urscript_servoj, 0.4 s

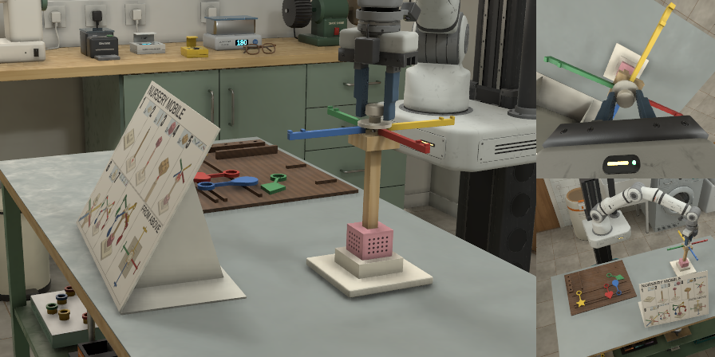R joints -42 47 59 0 75 -164, 565 462 1072, 0 0 -100, -44 90 0, 37. Torso joints 539. Base. Camera 1359 1547 1338, -47 -84 -27, -87 49 1
servoj([-0.7396, 0.8138, 1.0230, 0.0022, 1.3018, -2.8546])
rq_move(170)
set_torso([0.539])
set_base([0.000, 0.000, 0.0000])

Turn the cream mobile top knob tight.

servoj([-0.7407, 0.8120, 1.0238, 0.0008, 1.3021, -2.8675])
rq_move(218)
